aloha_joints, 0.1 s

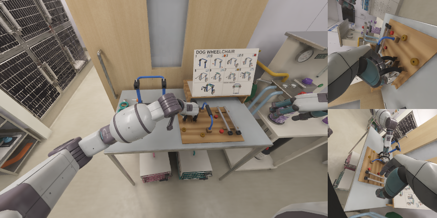R joints -7 54 44 118 94 -92 -65, 430 -544 1139, 31 -11 -94, 35 94 0, 56, tips 22 20 154, 33 95 155, 9 98 155. L joints 53 21 -63 114 28 -62 -28, 607 -162 999, 67 -1 -75, 1 100 0, 31, tips 21 -32 153, 34 -83 155, 9 -83 154. Torso joints 557. Head -3 47. Camera 124 -4 1537, 68 -3 -73, -5 -100 0
[0.930, 0.375, -1.107, 1.990, 0.482, -1.074, -0.486, 0.26, 0.021, -0.032, 0.153, 0.034, -0.083, 0.155, 0.009, -0.083, 0.154, -0.113, 0.950, 0.773, 2.067, 1.638, -1.607, -1.134, 0.47, 0.022, 0.020, 0.154, 0.033, 0.095, 0.155, 0.009, 0.098, 0.155, 0.557, -0.051, 0.820]

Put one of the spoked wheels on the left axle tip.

[0.930, 0.375, -1.107, 1.991, 0.482, -1.074, -0.486, 0.26, 0.022, -0.032, 0.153, 0.034, -0.083, 0.155, 0.009, -0.084, 0.155, -0.114, 0.950, 0.773, 2.067, 1.638, -1.607, -1.133, 0.33, 0.022, 0.029, 0.154, 0.033, 0.087, 0.155, 0.009, 0.087, 0.155, 0.557, -0.050, 0.819]
